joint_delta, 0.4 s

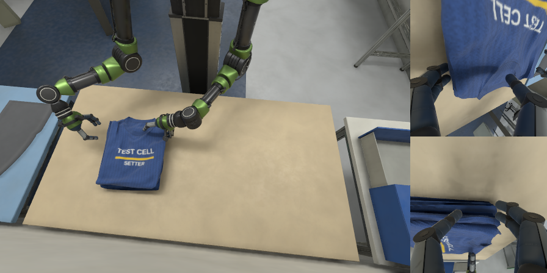R joints 44 8 91 45 -92 131, 443 -431 96, -8 33 -94, -96 -29 -2, 60, tips 0 -39 145, 12 38 147, -12 38 147. L joints -30 -3 94 68 -57 103, 412 -135 87, 5 -53 -85, 8 -84 53, 101, tips 0 59 146, 12 -59 147, -12 -59 147. Torso joints 708. Base. Camera 771 141 942, -39 -4 -92, -12 99 1

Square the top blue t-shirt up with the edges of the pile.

R500500499500500500501t500500500i500500500m500500500 L488509489499512502499t500500499i500501500m500501500 B500500500
